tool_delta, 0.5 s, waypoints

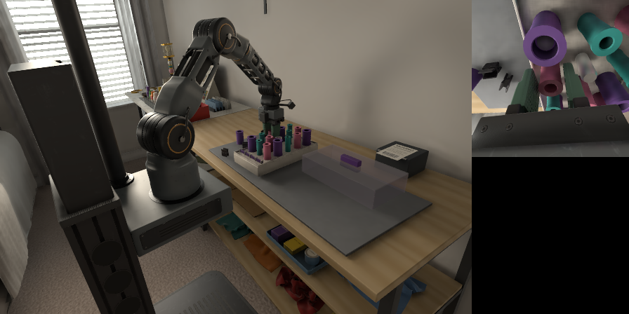R 113 410 1072, 1 100 0, 61 0 -79, 35. Base. Camera 510, -4 43 90, 100 8 0

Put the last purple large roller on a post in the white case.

R500500479500500500499 B500500500
